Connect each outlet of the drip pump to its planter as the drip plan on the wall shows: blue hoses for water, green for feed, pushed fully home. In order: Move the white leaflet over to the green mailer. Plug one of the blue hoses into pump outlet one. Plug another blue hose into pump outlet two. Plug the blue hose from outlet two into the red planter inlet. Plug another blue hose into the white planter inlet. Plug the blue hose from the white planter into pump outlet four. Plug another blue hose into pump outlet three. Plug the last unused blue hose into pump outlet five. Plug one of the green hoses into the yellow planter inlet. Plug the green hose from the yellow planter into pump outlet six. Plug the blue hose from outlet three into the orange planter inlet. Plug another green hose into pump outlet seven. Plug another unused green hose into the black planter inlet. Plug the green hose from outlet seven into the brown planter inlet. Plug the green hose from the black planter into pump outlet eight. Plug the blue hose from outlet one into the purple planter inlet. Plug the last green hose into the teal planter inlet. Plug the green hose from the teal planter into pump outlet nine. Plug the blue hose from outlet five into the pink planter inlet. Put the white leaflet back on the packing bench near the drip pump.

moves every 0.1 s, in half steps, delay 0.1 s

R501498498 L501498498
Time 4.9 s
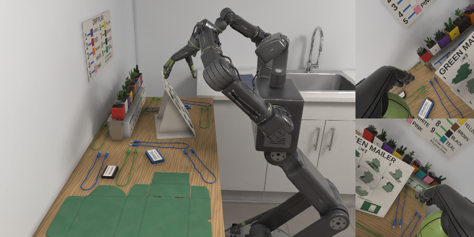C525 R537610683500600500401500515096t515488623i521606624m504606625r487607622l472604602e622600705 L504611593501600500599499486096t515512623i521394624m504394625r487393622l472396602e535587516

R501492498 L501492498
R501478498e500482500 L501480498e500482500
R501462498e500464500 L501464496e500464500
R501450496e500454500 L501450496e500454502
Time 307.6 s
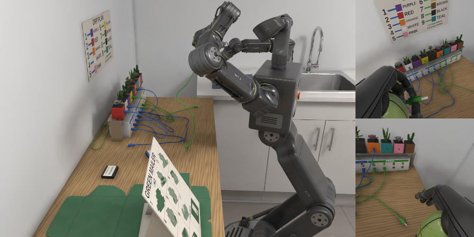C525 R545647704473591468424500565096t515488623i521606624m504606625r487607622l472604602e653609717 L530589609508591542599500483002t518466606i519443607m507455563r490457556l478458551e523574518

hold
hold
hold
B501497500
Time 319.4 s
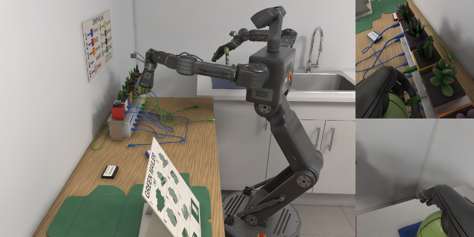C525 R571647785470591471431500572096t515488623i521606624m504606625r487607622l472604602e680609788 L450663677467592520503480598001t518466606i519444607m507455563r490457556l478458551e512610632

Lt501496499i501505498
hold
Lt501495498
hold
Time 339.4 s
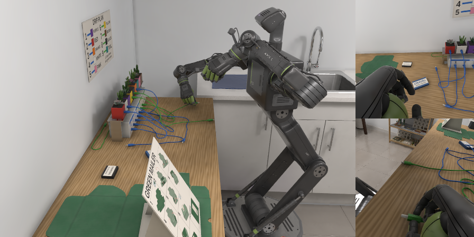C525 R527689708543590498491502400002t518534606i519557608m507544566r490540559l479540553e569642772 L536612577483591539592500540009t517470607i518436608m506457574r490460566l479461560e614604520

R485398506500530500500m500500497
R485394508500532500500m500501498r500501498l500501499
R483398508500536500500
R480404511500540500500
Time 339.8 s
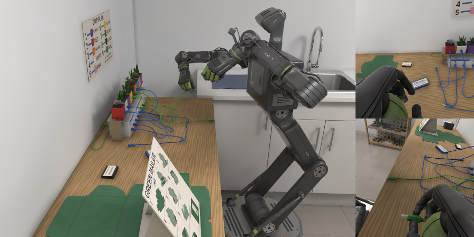C525 R523667709541591488467502406002t518534606i519558608m507544563r491541557l478541551e572634776 L536612577483591539592500540009t517470607i518436608m506457574r490460566l479461560e614604520

R481420515498544500500m500501499r499502499l500501499
R482444519498548500500
R481462523500550500500
R481470523500552500500
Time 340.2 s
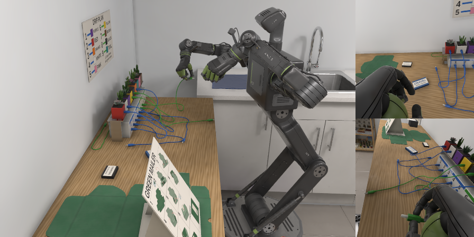C525 R518654713533591474436502423002t518534606i519558608m507545563r490543556l478542551e579628780 L536612577483591539592500540009t517470607i518436608m506457574r490460566l479461560e614604520

R481474523500552500500
R483476523500550500500
R483476523500550500500
R483474523500550500500
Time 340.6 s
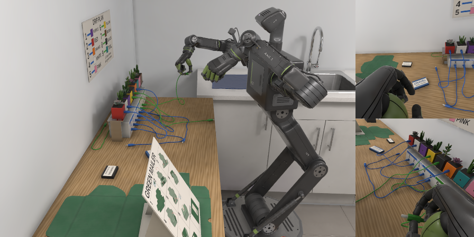C525 R513649717521591464412502453002t518534606i519558608m507545562r490543556l478542551e588623782 L536612577483591539592500540009t517470607i518436608m506457574r490460566l479461560e614604520

R482474521500552500500
R482474521500552502500
R482474521500550502500
R482474521500550500500
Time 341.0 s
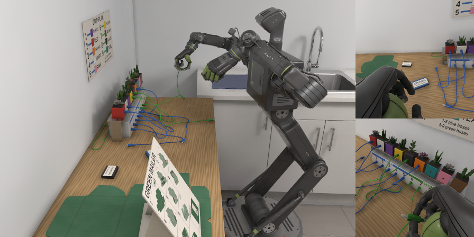C525 R508643722505591459400501490002t518534606i519558608m507545562r490543556l478542551e592620783 L536612577483591539592500540009t517470607i518436608m506457574r490460566l479461560e614604520

R485480516500540500500
R494490508500520500500
hold
hold
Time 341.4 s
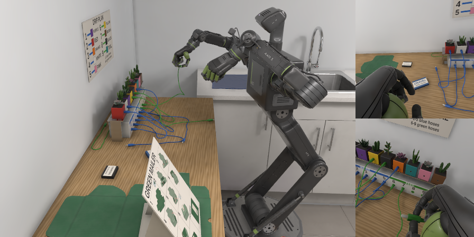C525 R505641724497591459400501509002t518534606i519558608m507545562r490543556l478542551e592620783 L536612577483591539592500540009t517470607i518436608m506457574r490460566l479461560e614604520

hold
hold
R501500498
R503500497
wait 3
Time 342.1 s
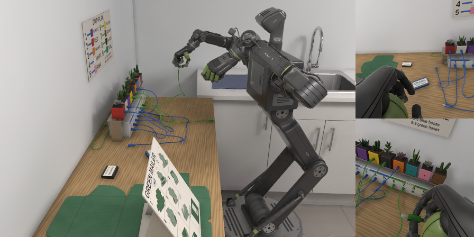C525 R506641724497591459400501508002t518534606i519558608m507545562r490543556l478542551e592620783 L536612577483591539592500540009t517470607i518436608m506457574r490460566l479461560e614604520

R488508509500522500500
R474518520500544500500
R468522522500552500500
R466520522500552500500i501495497
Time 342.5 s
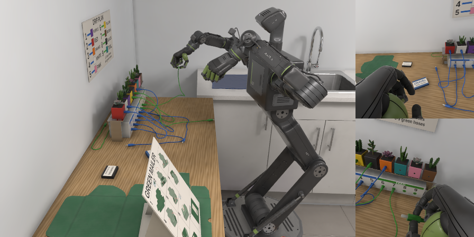C525 R501644728487591461406501534002t518534606i519558608m507545562r490543556l478542551e590621783 L536611577483591539592500540009t517470607i518436608m506457574r490460566l479461560e614604520

R466522522500552500500t500505498i501494496
R466522522500552500500t500506497i501493496e455522490
R466524522500552500500t500507497i501492496
R462522521500552500500t500508496i501492495
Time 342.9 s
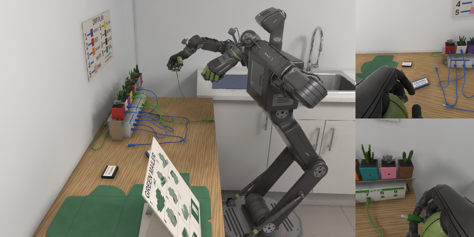C525 R492649733472591469426501567002t518534606i519557607m507545562r490543556l478542551e580626780 L536612577483591539592500540009t517470607i518436608m506457574r490460566l479461560e614604520

R459528520497552497500t501509496i502491495
R454528521493552496500t501510495
R445532521488550494500t501511495i502490495
R439536518486548493500
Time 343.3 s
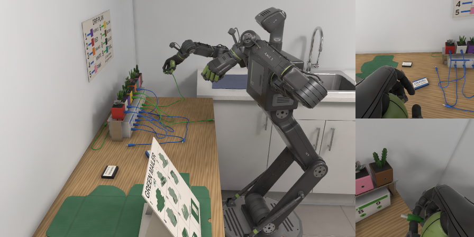C525 R482656738465590476457507590002t518534606i520557607m507545562r490543556l478542551e567633773 L536612577483591539592500540009t517470607i518436608m506457574r490460566l479461560e614604520

R432538516484544491500
R429534512482540494500
R432522510489532496500
R440510506496524499500
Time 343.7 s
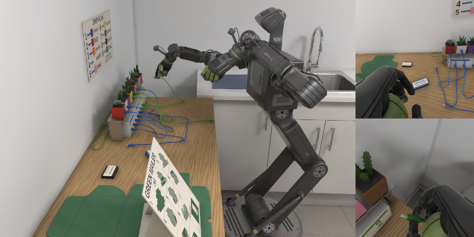C525 R466664741462590477485519597002t518534606i520557607m507545562r490543556l478542551e553638762 L536612577483591539592500540009t517470607i518436608m506457574r490460566l479461560e614604520

R466502502500512502500
hold
R502496501500500502500t501509496i501491495
Rt500506497i500494497
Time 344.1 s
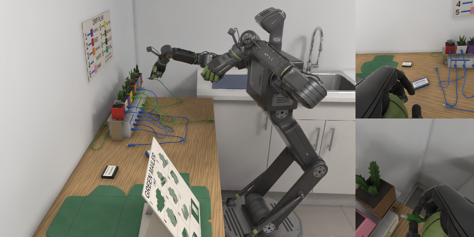C525 R461664741460589479491518598002t518534606i520557607m507545562r490543556l478542551e549639758 L536612577483591539592500540009t517470607i518436608m506457574r490460566l479461560e615604520

Rt500505498i499495498
hold
R496498499500508498500i501495497e487492489
R487498497501520494500e470486470
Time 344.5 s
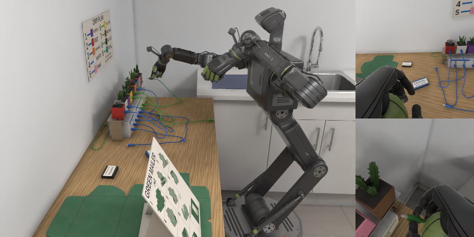C525 R461664742460590480493519598002t518534607i518557608m507545562r490543556l478542551e548638757 L536612577483591539592500540009t517470607i518436608m506457574r490460566l479461560e615604520

R483498496500528492500e461488456
R483498496500530492500
R483498498500530492500
R483496498501530494500
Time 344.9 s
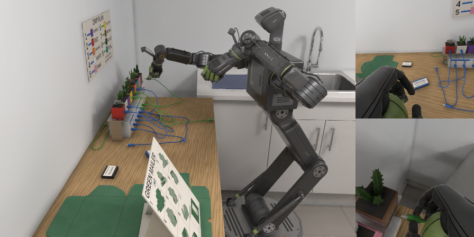C525 R457665741463592488515519597002t518534607i519557608m507545562r490543556l478542551e540635747 L536612577484591539592499540009t517470607i518436608m506457574r490460566l479461560e615604520

R489496498499520496500
R498496499500508498500
hold
R502498501
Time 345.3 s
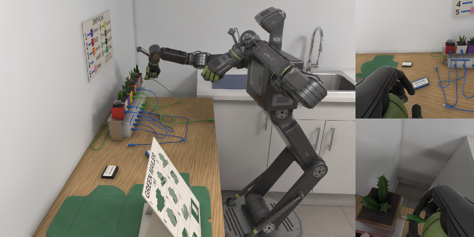C525 R455664741464593492525518595002t518534607i519557608m507545562r490543556l478542551e537634742 L536612577483591539592500540009t517470607i518436608m506457574r490460566l479461560e615604519

hold
R500500502500498502500
R497502503500494502500
R493500506
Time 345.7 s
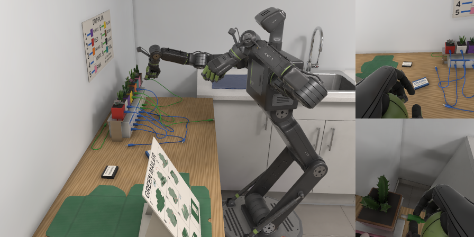C525 R455665741463593491523518596002t518534607i519557608m507545562r490543556l478542551e537634743 L536612577483591539592500540009t517470607i518436608m506457574r490460566l479461560e615604519

R493498504
R494492499
R497488497
R500494498
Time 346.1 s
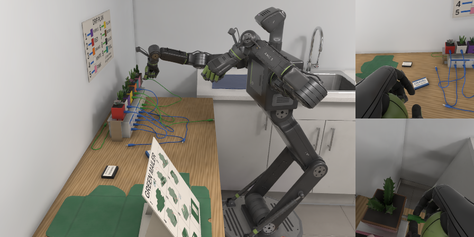C525 R453664741463593491522518596002t518534606i519557607m507545562r490543556l478542551e536633741 L536612577483591539592500540009t517470607i518436608m506457574r490460566l479461560e615604519

R500506502
R499506502
R498498500
R498494499
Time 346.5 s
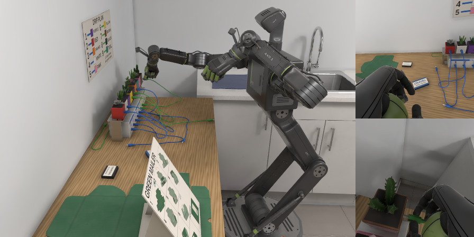C525 R452665742463592491522518596002t517534606i519557607m507545562r490543556l478542551e536633741 L536612577483591539592500540009t517470607i518436608m506457574r490460566l479461560e615604519

R498496500t502506497
Rt502507497i501493497
Rt502508496i501492496
Rt502510495
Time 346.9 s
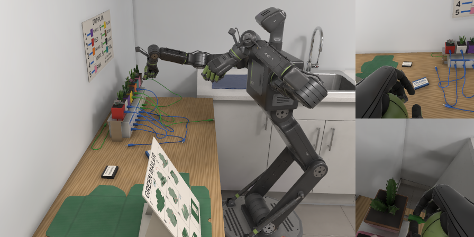C525 R452664741463592491522518596002t517534606i519557607m507545562r490543556l478542551e536633740 L536612577483591539592500540009t517470607i518436608m506457574r490460566l479461560e615604520

Rt502511495i502491495
Ri502490495
hold
R498498500t503517490i503485490m500499501r500500501l501499501
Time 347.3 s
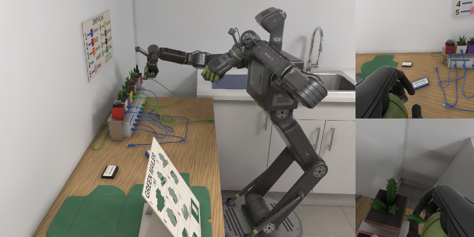C525 R452664741463592491522518596002t517535606i519557607m507545562r490543556l478542551e536633740 L536612577483591539592500540009t517470607i518436608m506457574r490460566l479461560e615604520

R494498499500496500500t504523485i505480486
R489498498t504523484i505480485
R490498500500496500500t504523485i505479485r500501499
R490496500m500501499l500500499
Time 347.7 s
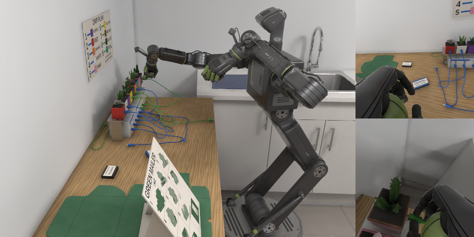C525 R451664741464593490520518596000t518536606i519557607m507544563r490543557l479541551e535633739 L536612577483591539592500540009t517470607i518436608m506457574r490460566l479461560e615604520

R485496499
R483496498
R483496498
R481496496
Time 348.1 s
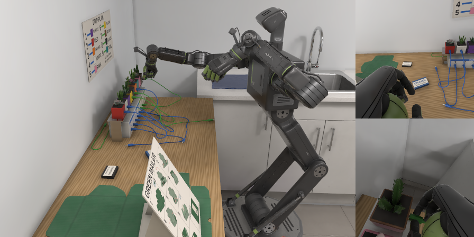C525 R450664741464593490520518596000t517536606i518557608m507545562r490543556l478541551e534632737 L536611577483591539592500540009t517470607i518436608m506457574r490460566l479461560e614604520

R485494495
hold
R488492493
R493492496499494502500
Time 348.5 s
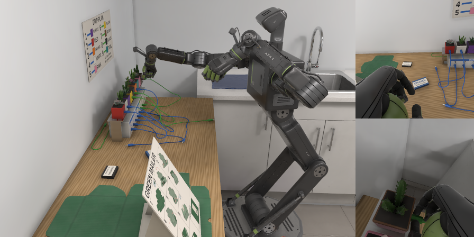C525 R449664741464593491521518596000t516537606i518557608m507545562r490543556l478541551e534631736 L536611578483591539592500540009t517470607i518436608m506457574r490460566l479461560e614604520

R502494501499488502500
R507496503500490502500t502512493i502487493
Rt499500500i500499500
R500494500500498500500t498498500i498502500
